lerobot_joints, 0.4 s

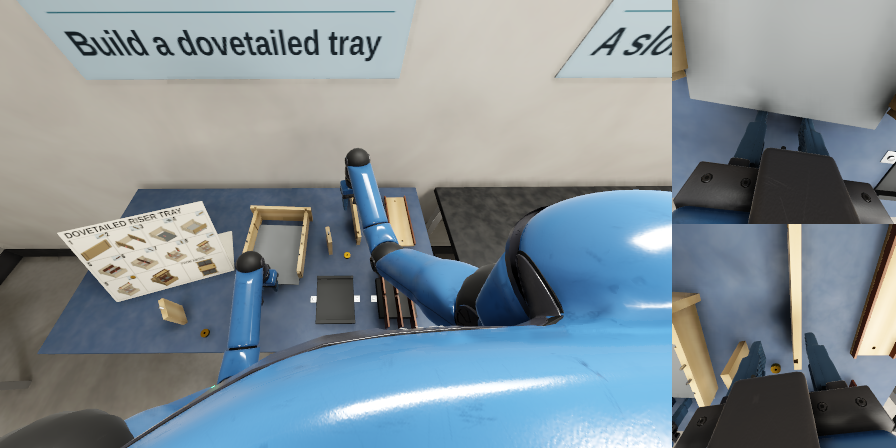R joints 4 27 82 1 -110 3, 590 -249 151, 0 1 -100, -11 -99 -1, 50. L joints -13 -2 99 0 -97 -7, 414 139 20, 0 0 -100, -34 -94 0, 40. Torso joints 763. Base. Camera 97 -22 855, 51 -17 -84, -31 -95 0
{"right_j1.pos": 4.0, "right_j2.pos": 27.4, "right_j3.pos": 82.2, "right_j4.pos": 0.5, "right_j5.pos": -109.8, "right_j6.pos": 2.5, "right_grip.pos": 53, "left_j1.pos": -13.1, "left_j2.pos": -2.2, "left_j3.pos": 98.9, "left_j4.pos": -0.2, "left_j5.pos": -96.7, "left_j6.pos": -7.0, "left_grip.pos": 43, "t1.pos": 763.4, "forward.pos": 0.0, "left.pos": 0.0, "turn_left.pos": 0.0}

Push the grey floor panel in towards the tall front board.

{"right_j1.pos": 6.2, "right_j2.pos": 30.6, "right_j3.pos": 76.3, "right_j4.pos": 0.1, "right_j5.pos": -106.9, "right_j6.pos": 6.7, "right_grip.pos": 53, "left_j1.pos": -13.8, "left_j2.pos": 3.0, "left_j3.pos": 93.2, "left_j4.pos": -0.2, "left_j5.pos": -96.0, "left_j6.pos": -6.3, "left_grip.pos": 43, "t1.pos": 763.4, "forward.pos": 0.0, "left.pos": -0.1, "turn_left.pos": 0.0}
